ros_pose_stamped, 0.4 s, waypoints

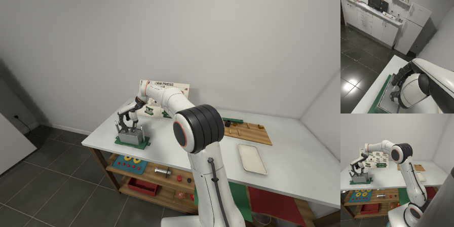R 582 381 111, -19 4 -98, 26 96 -1, 20, tips 22 44 177, 34 83 178, 10 87 177, -14 61 81, -31 59 73. Base. Camera 29 154 625, 81 -4 -59, -5 -100 0
pose: {position: {x: 0.5815, y: 0.3809, z: 0.1115}, orientation: {x: -0.133, y: -0.986, z: -0.006, w: 0.099}}
gripper: {position: 0.0200}
thumb: {thumb_x: 0.0216, thumb_y: 0.0438, thumb_z: 0.1767}
index: {index_x: 0.0340, index_y: 0.0831, index_z: 0.1779}
middle: {middle_x: 0.0097, middle_y: 0.0871, middle_z: 0.1769}
ring: {ring_x: -0.0140, ring_y: 0.0605, ring_z: 0.0805}
little: {little_x: -0.0308, little_y: 0.0589, little_z: 0.0730}
base: {forward: 0.0000, left: 0.0000, turn_left: 0.000}

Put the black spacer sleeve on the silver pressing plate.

pose: {position: {x: 0.5846, y: 0.3771, z: 0.1298}, orientation: {x: -0.138, y: -0.986, z: -0.007, w: 0.092}}
gripper: {position: 0.0281}
thumb: {thumb_x: 0.0216, thumb_y: 0.0399, thumb_z: 0.1767}
index: {index_x: 0.0340, index_y: 0.0932, index_z: 0.1779}
middle: {middle_x: 0.0088, middle_y: 0.0931, middle_z: 0.1777}
ring: {ring_x: -0.0140, ring_y: 0.0575, ring_z: 0.0905}
little: {little_x: -0.0308, little_y: 0.0569, little_z: 0.0813}
base: {forward: 0.0002, left: 0.0001, turn_left: 0.000}
